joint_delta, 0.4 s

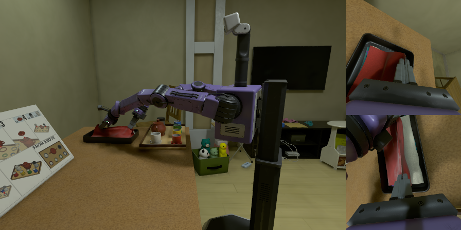R joints 100 -8 65 44 -46 -51 -138, 666 147 73, 35 46 -81, 36 -87 -34, 2. L joints 103 7 28 38 -55 -26 -106, 839 221 73, 78 3 -63, 35 -85 39, 2. Torso joints 676. Base. Camera -122 1046 410, 46 -86 -22, -88 -47 -1

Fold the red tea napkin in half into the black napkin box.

R503512494513497500497501 L482484500471502500508501 B500500500
